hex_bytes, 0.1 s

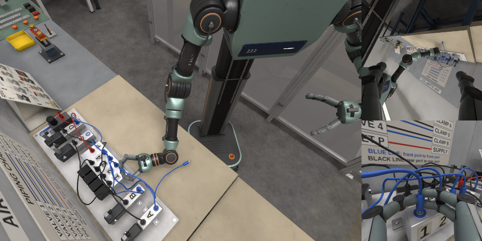R -254 874 257, -96 1 -29, -29 -11 95, 6, tips 0 -15 130, 12 8 131, -12 9 132. L 541 650 421, -93 35 12, 2 36 -93, 126, tips 0 75 145, 12 -74 147, -12 -74 147. Base. Camera 1780, 2 86 51, 100 -2 0

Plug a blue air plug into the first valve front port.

7E17FD804800800800FFF8008008008007F57EC8007F67ED8037FE7FC800800800000800800800800800800800800800800800800
